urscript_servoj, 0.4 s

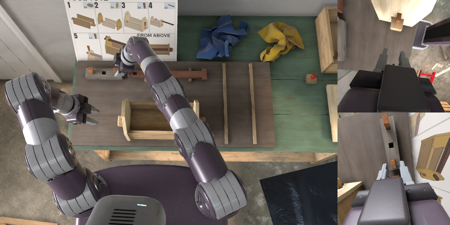R joints -27 92 -2 33 -150 -49 98, 564 159 875, 0 42 -91, 100 1 0, 34. L joints 24 28 47 94 47 30 -159, 356 234 922, -1 -41 -91, -100 0 0, 34. Torso joints 816. Base. Camera -7 -58 2192, 29 1 -96, 1 -100 -1
servoj([-0.4655, 1.5981, -0.0262, 0.5834, -2.6148, -0.8534, 1.7063]) # right
rq_move(163) # right
servoj([0.4272, 0.4892, 0.8239, 1.6325, 0.8143, 0.5294, -2.7782]) # left
rq_move(163) # left
set_torso([0.816])
set_base([0.000, 0.000, 0.0000])

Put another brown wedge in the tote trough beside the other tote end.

servoj([-0.4654, 1.6089, -0.0338, 0.5709, -2.6195, -0.8618, 1.7132]) # right
rq_move(255) # right
set_base([0.000, 0.000, 0.0001])
